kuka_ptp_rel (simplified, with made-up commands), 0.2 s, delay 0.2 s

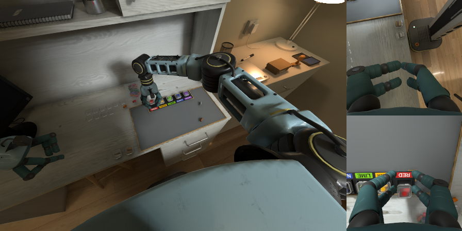R joints 86 11 -102 56 100 -84 -46, 538 -71 54, -17 0 -99, 0 100 0, 29, tips 19 -23 131, 19 23 131, -19 24 131, -19 -23 131. L joints 50 94 -51 123 -65 80 -163, 347 295 163, -7 -41 -91, -98 18 0, 0, tips 1 0 132, 19 -13 105, -19 -13 106, -19 12 105. Torso joints 626. Base. Head -22 57. Camera 118 -24 563, 50 -20 -84, -37 -93 0

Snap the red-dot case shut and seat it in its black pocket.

R: PTP_REL {A1 0.01, A2 0.01, A3 -0.10, A4 0.34, A5 -0.21, A6 0.05, A7 0.23}
R: SET_middle({middle_x 0.0, middle_y -1.0, middle_z 0.8})
